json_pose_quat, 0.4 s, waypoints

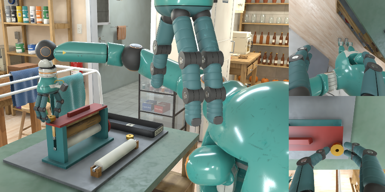R 490 -549 1051, 0 1 -100, 66 75 1, 36, tips 0 -27 146, 12 26 146, -12 26 147. L 317 196 1325, 0 0 -100, 0 -100 0, 126, tips 0 75 145, 12 -74 147, -12 -74 147. Base. Camera 449 521 1416, -26 -93 -27, -96 27 1
{"right": {"position": [0.490, -0.549, 1.051], "rotation": [0.000, 0.353, 0.936, 0.003], "gripper": 0.036, "thumb": [0.000, -0.027, 0.146], "index": [0.012, 0.026, 0.146], "middle": [-0.012, 0.026, 0.147]}, "left": {"position": [0.317, 0.196, 1.325], "rotation": [0.000, -1.000, -0.001, 0.000], "gripper": 0.126, "thumb": [0.000, 0.075, 0.145], "index": [0.012, -0.074, 0.147], "middle": [-0.012, -0.074, 0.147]}, "base": [0.000, 0.000, 0.000]}

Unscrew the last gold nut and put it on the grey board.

{"right": {"position": [0.490, -0.548, 1.050], "rotation": [0.001, 0.539, 0.842, 0.002], "index": [0.012, 0.025, 0.146], "middle": [-0.012, 0.026, 0.146]}, "left": {"position": [0.316, 0.195, 1.325]}}
